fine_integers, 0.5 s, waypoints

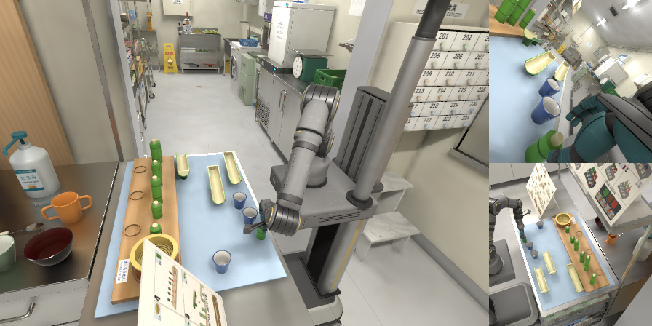R 299 180 82, -5 -26 -97, -20 -94 26, 48, tips 13 9 105, 17 69 105, 4 69 105. Base. Camera 534 706 651, -25 -81 -54, -97 25 6
29883,17982,8182,28618,-3032,-322,4796,1286,878,10460,1748,6925,10545,364,6943,10540,0,0,0

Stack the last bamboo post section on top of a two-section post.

29861,17940,4966,28616,-3022,-435,3352,1295,1612,10463,1745,6110,10548,367,6123,10544,18,23,3
